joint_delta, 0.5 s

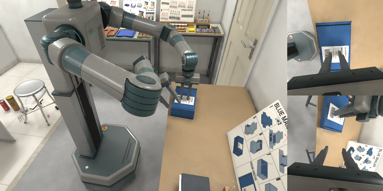R joints 88 33 -112 138 -143 89 22, 537 -133 962, 59 -1 -81, 81 -1 59, 60. L joints 70 19 -85 90 -110 88 -19, 604 36 866, 0 0 -100, 100 -1 0, 27. Torso joints 773. Base. Camera 540 -838 1590, -16 75 -64, 98 18 -4

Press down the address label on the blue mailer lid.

R500499501497502498499500 L496497498491498495494500
